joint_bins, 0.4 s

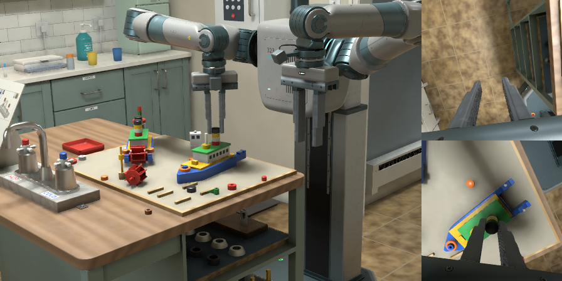R joints 105 11 -94 107 103 -85 42, 493 53 130, 1 0 -100, -79 61 0, 24. L joints 128 56 -124 80 -70 92 17, 624 500 211, 0 0 -100, -4 -100 0, 40. Torso joints 627. Base. Camera 1737 1391 611, -65 -71 -27, -73 68 -3

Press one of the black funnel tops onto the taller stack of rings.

128 128 128 128 128 128 128 93 128 128 128 128 128 128 128 79 128 128 128 128
